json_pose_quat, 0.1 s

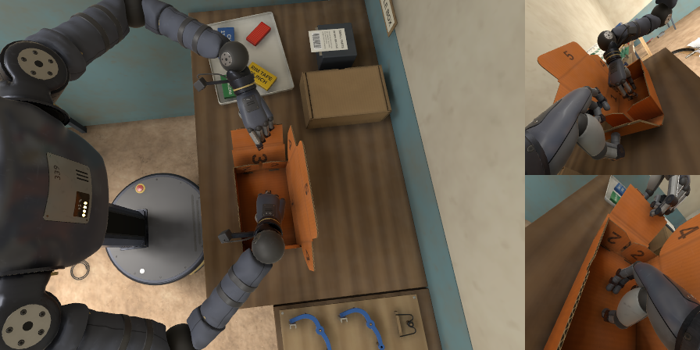R 495 -49 17, 1 -2 -100, 17 99 -2, 32, tips 12 19 124, 23 64 124, 6 68 124, -10 41 62, -21 39 56. L 491 139 105, 10 -36 -93, -25 89 -37, 27, tips 16 -18 106, 16 -76 107, 6 -44 75, -10 -40 66, -22 -39 59. Base. Camera 474 -149 902, 3 23 -97, 99 -12 0
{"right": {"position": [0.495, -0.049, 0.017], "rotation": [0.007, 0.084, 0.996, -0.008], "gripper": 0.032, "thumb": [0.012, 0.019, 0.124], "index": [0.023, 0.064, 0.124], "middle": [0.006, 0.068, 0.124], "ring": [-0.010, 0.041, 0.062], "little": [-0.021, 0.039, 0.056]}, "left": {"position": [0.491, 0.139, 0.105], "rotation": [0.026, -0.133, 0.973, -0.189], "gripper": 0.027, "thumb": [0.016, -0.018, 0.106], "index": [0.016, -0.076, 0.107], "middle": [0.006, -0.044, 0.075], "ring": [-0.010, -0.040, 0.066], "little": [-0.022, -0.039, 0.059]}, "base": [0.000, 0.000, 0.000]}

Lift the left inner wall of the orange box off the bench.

{"right": {"position": [0.494, -0.049, -0.003], "rotation": [-0.001, 0.084, 0.997, 0.000], "gripper": 0.016, "thumb": [0.016, 0.029, 0.123], "index": [0.023, 0.068, 0.125], "middle": [0.006, 0.068, 0.125], "ring": [-0.010, 0.041, 0.061], "little": [-0.021, 0.040, 0.056]}, "left": {"position": [0.495, 0.108, 0.119], "rotation": [0.016, -0.135, 0.981, -0.142], "thumb": [0.015, -0.018, 0.106], "little": [-0.021, -0.040, 0.060]}}
